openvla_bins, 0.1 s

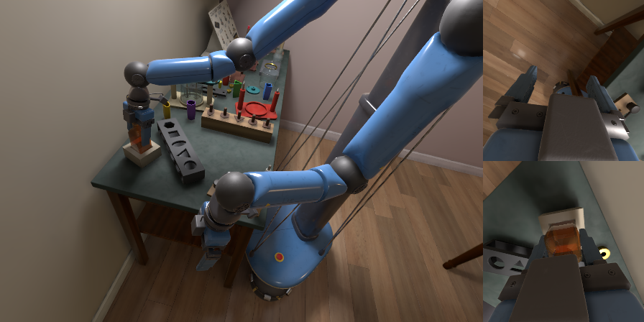R -361 -83 825, -25 77 59, -82 -49 30, 56. L -100 209 584, -39 68 62, -21 -72 66, 94. Base. Camera 1439, 15 -69 -71

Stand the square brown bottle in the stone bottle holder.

128 128 128 128 128 128 196 128 128 128 128 128 128 255 128 128 128
